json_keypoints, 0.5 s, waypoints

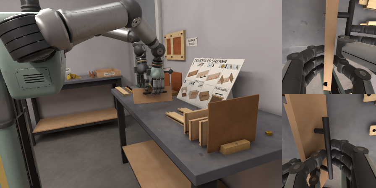R 584 153 909, -6 18 -98, 1 -98 -18, 7, tips 0 -13 144, 23 11 146, 0 11 146, -23 11 146. L 542 198 924, -1 -27 -96, 2 -96 27, 12, tips 0 15 144, 23 -15 146, 0 -15 146, -23 -14 145. Base. Camera 200 -820 1141, 28 93 -22, 95 -31 -7
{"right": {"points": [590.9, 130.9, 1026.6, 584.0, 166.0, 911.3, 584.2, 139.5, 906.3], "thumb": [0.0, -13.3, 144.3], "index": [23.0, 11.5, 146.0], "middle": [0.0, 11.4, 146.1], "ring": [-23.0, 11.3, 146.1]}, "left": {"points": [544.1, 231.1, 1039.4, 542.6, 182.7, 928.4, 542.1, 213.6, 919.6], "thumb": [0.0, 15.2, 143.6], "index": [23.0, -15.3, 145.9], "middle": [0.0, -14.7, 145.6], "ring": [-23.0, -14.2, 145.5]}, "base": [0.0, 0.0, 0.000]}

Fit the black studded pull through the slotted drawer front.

{"right": {"points": [590.6, 131.2, 1026.8, 583.6, 169.0, 911.9, 583.9, 137.2, 906.0], "thumb": [0.0, -16.7, 143.9], "index": [23.0, 14.6, 145.8], "middle": [0.0, 14.5, 146.1], "ring": [-23.0, 14.2, 146.0]}, "left": {"points": [543.8, 230.9, 1040.3, 542.6, 188.1, 927.7, 542.3, 207.4, 922.2], "thumb": [0.0, -5.2, 134.4], "index": [23.0, -1.4, 140.0], "middle": [0.0, -2.1, 139.9], "ring": [-23.0, -2.5, 141.3]}}
